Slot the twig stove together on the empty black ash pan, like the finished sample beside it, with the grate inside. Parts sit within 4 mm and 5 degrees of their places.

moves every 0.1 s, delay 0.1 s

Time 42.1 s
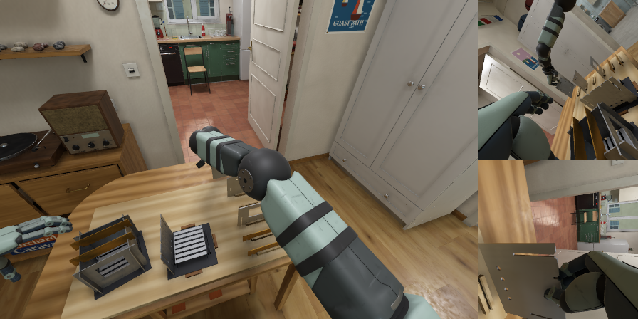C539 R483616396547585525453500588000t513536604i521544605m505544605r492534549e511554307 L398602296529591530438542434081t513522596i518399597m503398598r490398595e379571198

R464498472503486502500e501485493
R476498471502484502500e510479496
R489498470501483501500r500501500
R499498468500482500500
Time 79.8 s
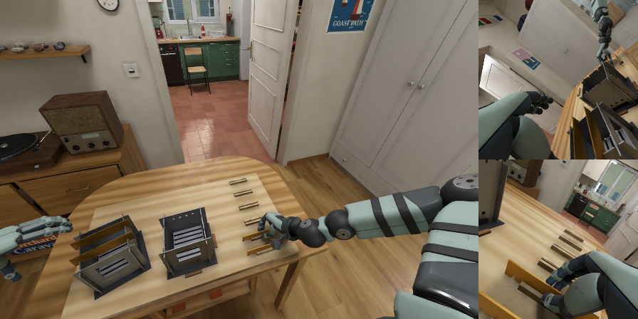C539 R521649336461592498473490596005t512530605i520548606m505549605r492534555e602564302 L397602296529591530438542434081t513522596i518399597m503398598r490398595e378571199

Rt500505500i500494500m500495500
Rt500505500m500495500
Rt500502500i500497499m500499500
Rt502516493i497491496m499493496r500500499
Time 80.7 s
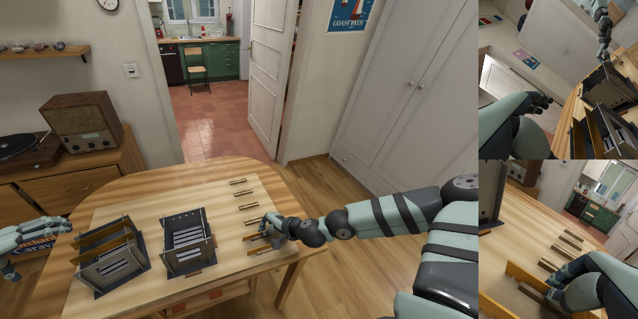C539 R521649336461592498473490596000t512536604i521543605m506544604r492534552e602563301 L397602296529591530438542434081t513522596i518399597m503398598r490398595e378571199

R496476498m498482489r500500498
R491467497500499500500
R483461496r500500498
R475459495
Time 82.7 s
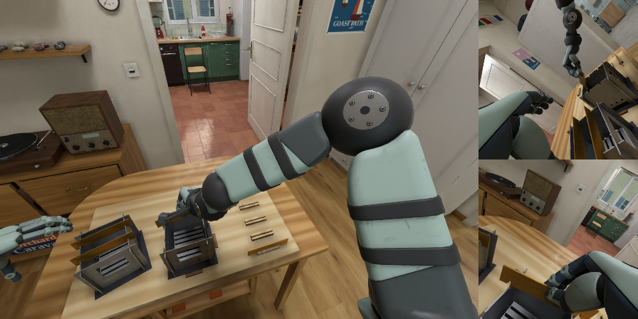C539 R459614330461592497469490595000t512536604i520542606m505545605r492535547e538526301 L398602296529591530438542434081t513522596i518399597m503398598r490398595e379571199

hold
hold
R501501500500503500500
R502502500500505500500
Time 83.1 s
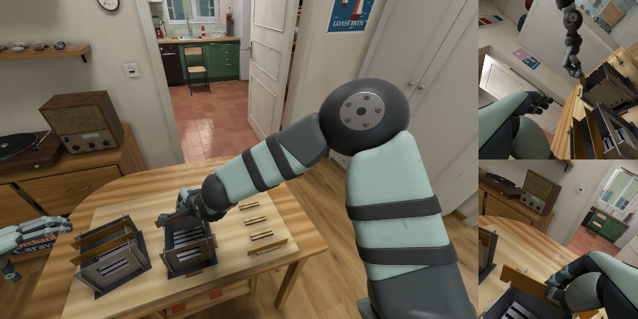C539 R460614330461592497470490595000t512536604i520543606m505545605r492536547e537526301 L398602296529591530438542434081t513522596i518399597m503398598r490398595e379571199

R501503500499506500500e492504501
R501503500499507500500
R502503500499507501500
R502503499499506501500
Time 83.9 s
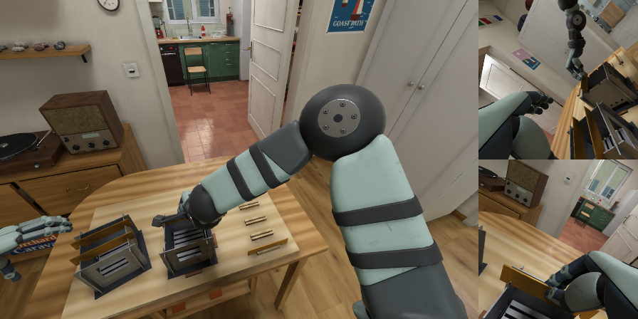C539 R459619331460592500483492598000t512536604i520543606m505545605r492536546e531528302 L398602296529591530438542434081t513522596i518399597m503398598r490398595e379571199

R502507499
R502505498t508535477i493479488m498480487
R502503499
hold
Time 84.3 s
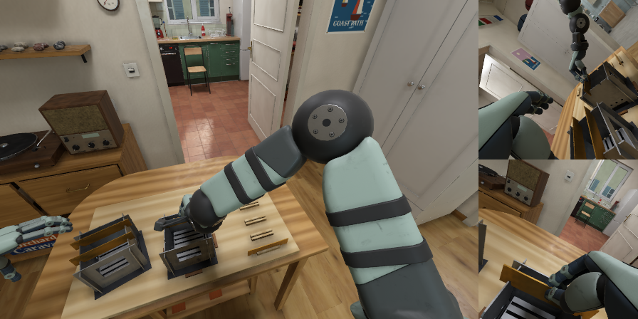C539 R460622331460592501483492598000t512536604i520543606m505545605r492536546e530530302 L398602296529591530438542434081t513522596i518399597m503398598r490398595e379571199

R501499499
hold
R501499499
hold
Rt504520491i496489495m499489494
R501500499t499500500i500499500m500499500
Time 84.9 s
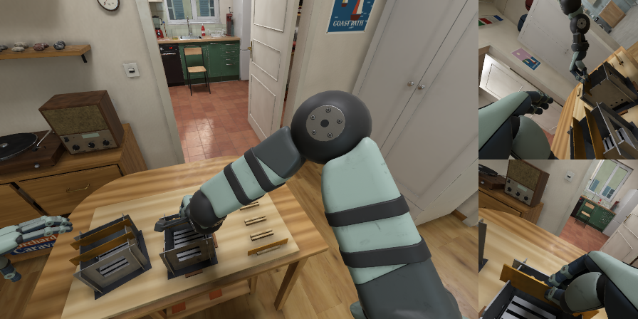C539 R460622331460592501483492598000t512535604i520543606m505545605r492536546e530530302 L398602296529591530438542434081t513522596i518399597m503398598r490398595e379571199

Rt500499500i501500500m500501500
R502500499i502500500
Rt501500499i501502500m500501499
Ri501505501
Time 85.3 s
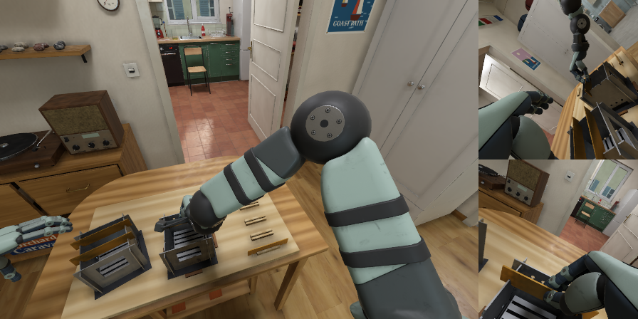C539 R460622331460592501483492598000t512532604i520543606m505546605r492536546e530530303 L398602296529591530438542434081t513522596i518399597m503398598r490398595e379571199

Rt501497500i501508500m500505500
Rt501492500i500510498m500508500r500499504
Rt501488500i499513498m500510500
Rt500492500i499510499m500506500r500499504
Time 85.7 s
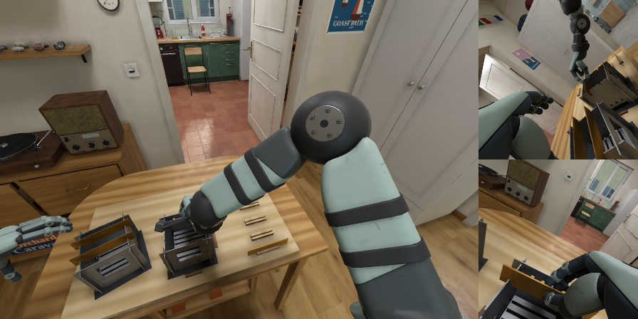C539 R460622331460592501483492598014t513526604i520552604m505553605r492535549e530530302 L398602296529591530438542434081t513522596i518399597m503398598r490398595e379571199

Ri500505500m500503500r500499505
R501496499i500501500
R501491499i500500501r500499504
R504483500
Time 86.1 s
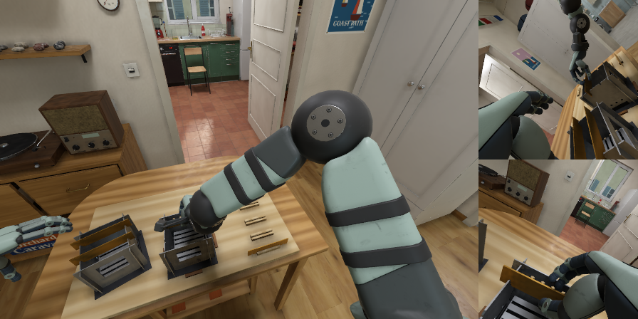C539 R460621330460592500483492598022t512522604i520557605m505556605r492534554e530529302 L398602296529591530438542434081t513522596i518399597m503398598r490398595e379571199

R507477500
R516481500i500499500
R528489501500499501500
R540498503500497502500
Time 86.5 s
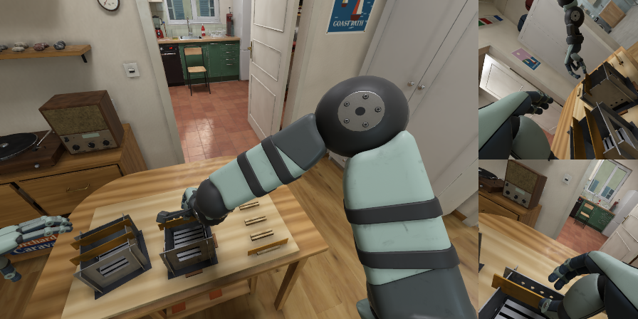C539 R466613331460591501482492598022t512522604i520557606m505556605r492534555e540524300 L398602296529591530438542434081t513522596i518399597m503398598r490398595e379571199

R548503504500497503500
R553506504500497502500
R554507503499497502500
R553507502500497502500e573525501
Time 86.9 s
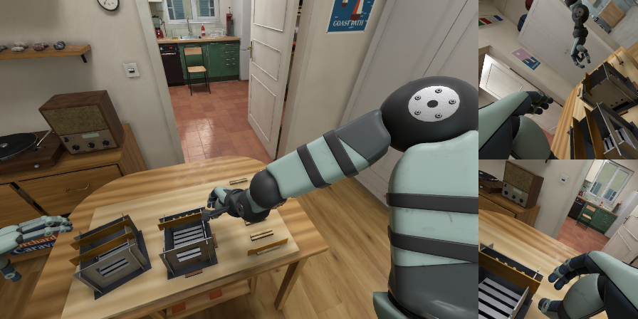C539 R487616333457590498478491597022t512522604i520557605m505556605r492534555e565528303 L398602296529591530438542434081t513522596i518399597m503398598r490398595e378571199

R553509500500497502500e576533495
R551514497500497502500e573539487
R549519494500497502500e568545480
R544525488e561551476
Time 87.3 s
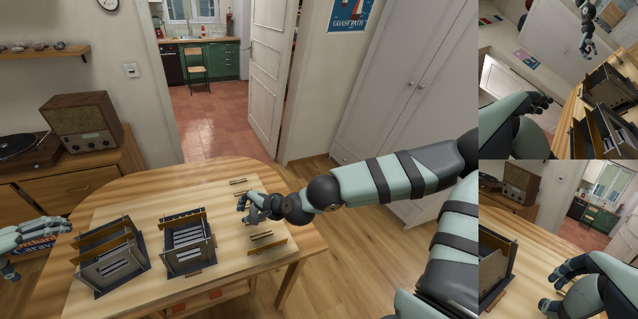C539 R508621333454589496474491596022t512522604i520557605m505556605r492534555e596544298 L397602296529591530438542434081t513522596i518399597m503398598r490398595e378571199

R539530484e552557473
R531531483e541556471
R523526486
R517522489
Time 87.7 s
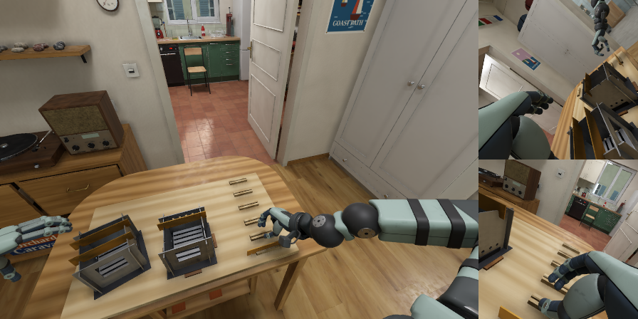C539 R522634327454589496474490596022t512522604i520557605m505556605r492534555e615568286 L397602296529591530438542434081t513522596i518399597m503398598r490398595e378571199

R510518492500499500500
R505514496e505523488
R503508499500500500500e501503498
hold
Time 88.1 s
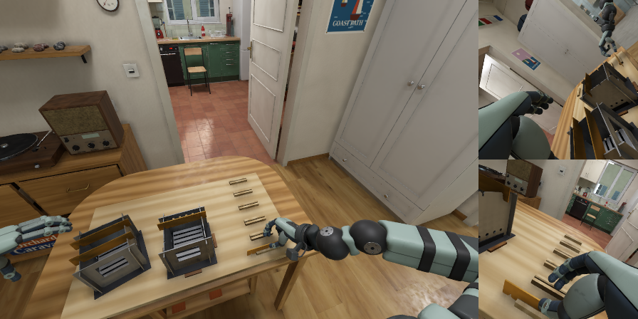C539 R525640325454589496473490596022t512522604i520557605m505556605r492534555e618581280 L397602296529591530438542434081t513522596i518399597m503398598r490398595e378571199

hold
hold
hold
hold
R501503498t500502500i500496500m500497500
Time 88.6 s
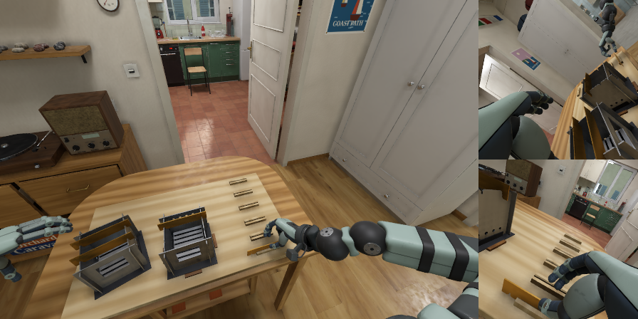C539 R525641325454589496473490596022t512522604i520557605m505556605r492534555e618581280 L397603296529591530438542434081t513522596i518399597m503398598r490398595e378571199

R501508498t500504500m500496500e498492504
R502514498i500496500e496487510
R501518499t500499500i500499500m501500500e493483517
R501516499t501508498i499494498m500496498r500500499e492486517
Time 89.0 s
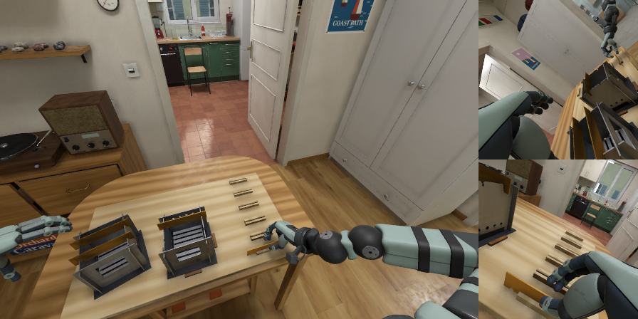C539 R525645325454589496473491596015t512525604i520552606m505553605r492534555e617575284 L397602296529591530438542434081t513522596i518399597m503398598r490398595e378570199

R500511499t500500501i500499500m500499500r500500501e493494513
R501505499t500501500i500499500r500500501e497496506
Rt501509497i500496499m500495499r500500499e499499502
Rt500500501i500502500m500501500r499500500
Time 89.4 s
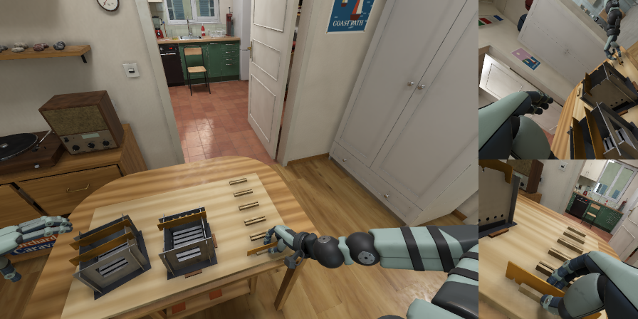C539 R525649324454589496473490596010t513528604i520550605m505551605r492534556e615574287 L397602296529591530438542434081t513522596i518399597m503398598r490398595e378571199

Rt500499501r499500500
Rm500503501r500500501
hold
Rt500499500
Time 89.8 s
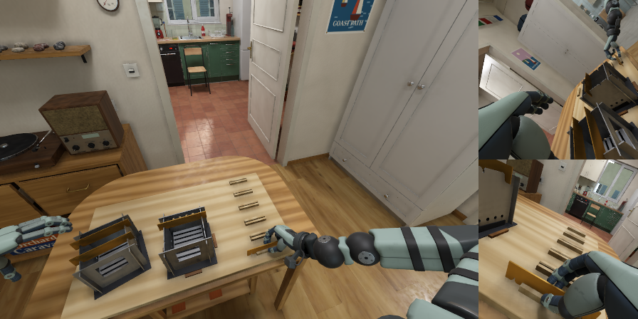C539 R525649324454588496473490596012t513527605i520552605m505552605r491534556e615574287 L397602296529591530438542434081t513522596i518399597m503398598r490398595e378571199

hold
hold
hold
hold
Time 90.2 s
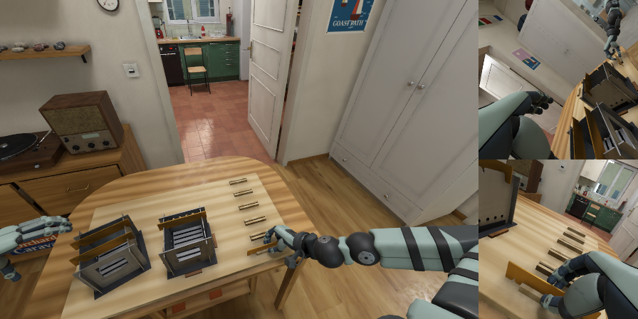C539 R525649324454589496473490596013t513527605i520552605m505552605r492534556e615574287 L397602296529591530438542434081t513522596i518399597m503398598r490398595e378571199

Rt500503500i500498500m500498500
Rt500505500i500496500m500495500
Rt500505500
Rt500505500i500495500m500495500
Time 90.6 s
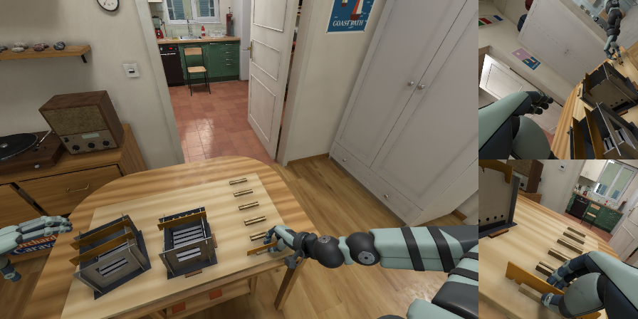C539 R525649324454588496473490596006t513530605i520549605m505548605r492534556e615574287 L397602296529591530438542434081t513522596i518399597m503398598r490398595e378571199

Rt500505500i500495500m500495500
Rt500505500i500495500m500497500
Ri500495500m500501500
Rt501511496i499496498m499495497r500500499
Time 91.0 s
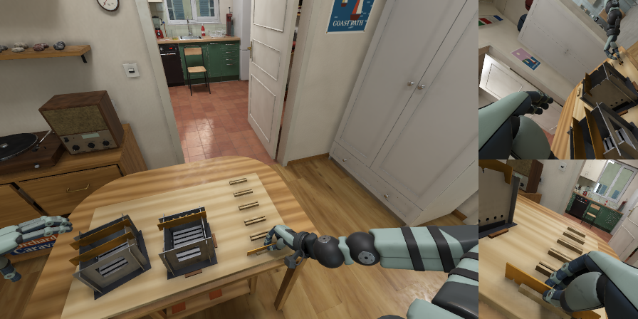C539 R525649324454588496473490596000t513534605i520545606m505546606r492534556e615574287 L397602296529591530438542434081t513522596i518399597m503398598r490398595e378571199

Rt503525487i497489494m499487493r500500497
Rt505536476i495482490m498480488
R501497500t506535475i496481489
R501492500t505535476i496480490m496480488r500500498
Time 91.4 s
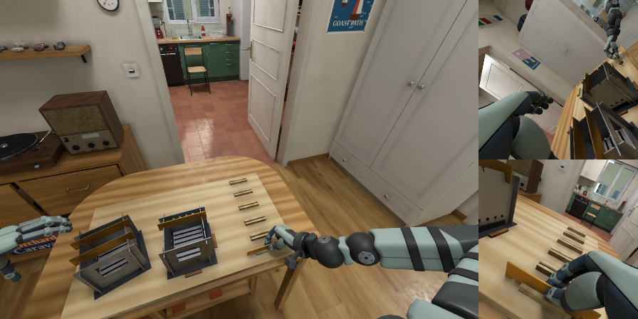C539 R525649324454589496473491596000t513537604i520545605m506545605r492534553e615574286 L397602296529591530438542434081t513522596i518399597m503398598r490398595e378571199

R499485499r500500498
R495475500r500500498
R490467503500501500500i496480489r500500498
R481463507
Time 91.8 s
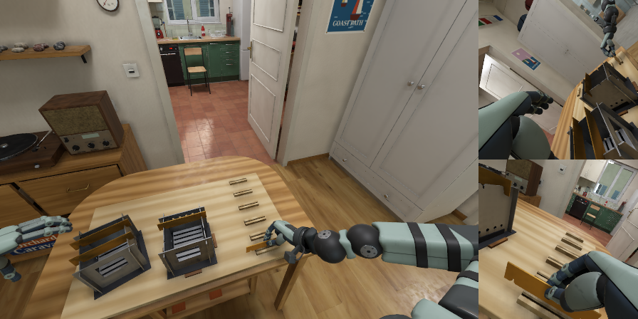C539 R522639325453588496474490596000t513537604i519545605m506545605r492534551e615570286 L397602296529591530438542434081t513522596i518399597m503398598r490398595e378571199

R472462508t506535476r500500498
R466461508e454439529
R465461508
R466462508i496481489r500501498
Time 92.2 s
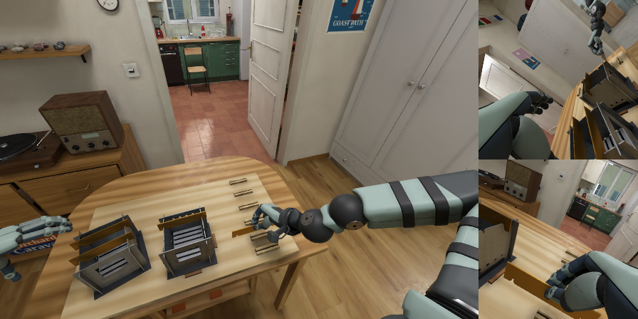C539 R509623329454589496474491596000t513537604i519544605m506545605r492534549e597545297 L397602296529591530438542434081t513522596i518399597m503398598r490398595e378571199

R466466506
R462474499500499500500
R459485493
R455494488r500501499
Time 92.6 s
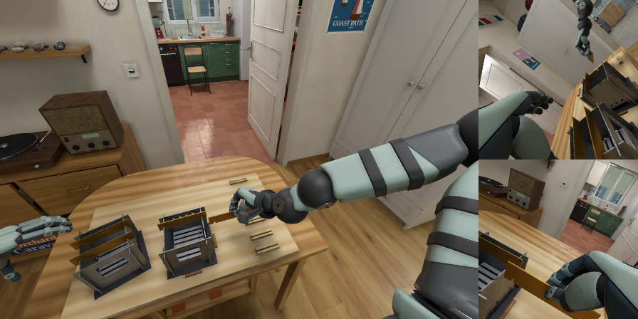C539 R492612329454589496473491596000t513537604i519545605m506544605r492535547e575528299 L397602296529591530438542434081t513522596i518399597m503398598r490398595e378571199

R452499484500499501500
R451500482
R456500483500499501500
R463500485
